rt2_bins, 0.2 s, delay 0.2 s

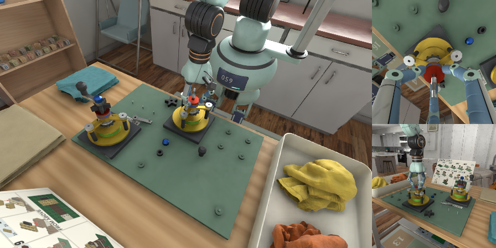R 372 -52 142, 0 0 -100, 40 -91 0, 38, tips 0 -27 146, 24 13 146, -23 13 146. Base. Camera 821 136 553, -60 -27 -75, -49 87 8

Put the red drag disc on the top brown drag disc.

0 128 128 128 129 129 128 174 128 125 128 132 130 128 124 130 128 128 128 128
